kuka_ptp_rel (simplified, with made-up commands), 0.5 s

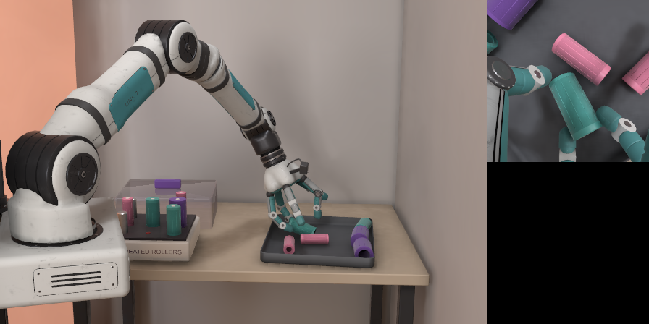R joints -45 53 72 -33 54 -81, 622 406 53, 38 -25 -89, -74 50 -45, 59, tips 0 -38 147, 113 -37 129, 22 30 147, -23 30 147, -113 -37 129. Torso joints 633. Base. Camera 84 -1135 554, 24 95 -22, 97 -25 0

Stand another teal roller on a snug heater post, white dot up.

PTP_REL {A1 3.67, A2 -0.79, A3 -3.20, A4 13.36, A5 1.90, A6 -12.65}
GRIP(56.9)
SET_ring({ring_x 0.9, ring_y -0.6, ring_z -0.8})
